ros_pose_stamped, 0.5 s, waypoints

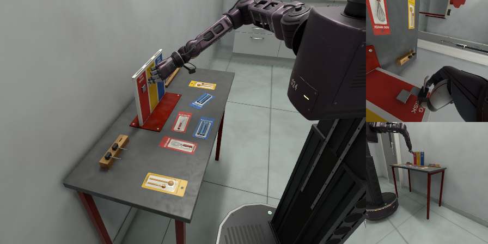R 509 -383 1005, 79 -33 -52, 38 92 -1, 12, tips 14 21 105, 14 54 105, 5 38 53, -8 35 47, -19 35 43. Base. Camera 454 470 1459, -6 -78 -62, -100 9 -1
pose: {position: {x: 0.5087, y: -0.3827, z: 1.0055}, orientation: {x: 0.168, y: 0.855, z: -0.100, w: 0.481}}
gripper: {position: 0.0121}
thumb: {thumb_x: 0.0139, thumb_y: 0.0214, thumb_z: 0.1046}
index: {index_x: 0.0141, index_y: 0.0543, index_z: 0.1054}
middle: {middle_x: 0.0054, middle_y: 0.0379, middle_z: 0.0532}
ring: {ring_x: -0.0081, ring_y: 0.0354, ring_z: 0.0472}
little: {little_x: -0.0185, little_y: 0.0350, little_z: 0.0425}
base: {forward: 0.0000, left: 0.0000, turn_left: 0.000}

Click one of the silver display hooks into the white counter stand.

pose: {position: {x: 0.5293, y: -0.3942, z: 1.0074}, orientation: {x: 0.169, y: 0.852, z: -0.098, w: 0.486}}
gripper: {position: 0.0000}
thumb: {thumb_x: 0.0159, thumb_y: 0.0402, thumb_z: 0.0993}
index: {index_x: 0.0158, index_y: 0.0375, index_z: 0.0993}
middle: {middle_x: 0.0055, middle_y: 0.0379, middle_z: 0.0531}
ring: {ring_x: -0.0082, ring_y: 0.0346, ring_z: 0.0480}
little: {little_x: -0.0180, little_y: 0.0351, little_z: 0.0433}
base: {forward: -0.0001, left: -0.0001, turn_left: 0.000}
